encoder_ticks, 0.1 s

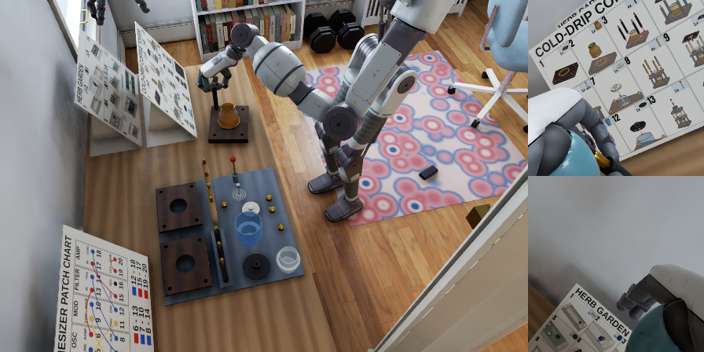R joints 93 45 -71 92 -121 78 -135, 817 -219 463, 0 0 -100, 100 0 0, 119, tips 21 -14 152, 30 130 154, 6 130 155. L joints 39 9 -58 106 -6 -93 57, 581 -141 126, 7 3 -100, -100 0 -7, 3, tips 25 -41 133, 28 -73 135, 9 -56 79. Torso joints 556. Base. Camera 881 1011 1162, -24 -55 -80, -91 41 -1
3105,2555,1241,3095,672,2938,515,119,21,-14,152,30,130,154,6,130,155,2490,2145,1387,3252,1978,988,2697,3,25,-41,133,28,-73,135,9,-56,79,556,0,0,2048

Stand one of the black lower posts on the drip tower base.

3105,2555,1241,3095,672,2939,515,119,21,-14,152,30,130,154,6,130,155,2490,2145,1387,3251,1977,989,2697,0,28,-57,126,30,-58,127,9,-56,79,556,0,0,2048
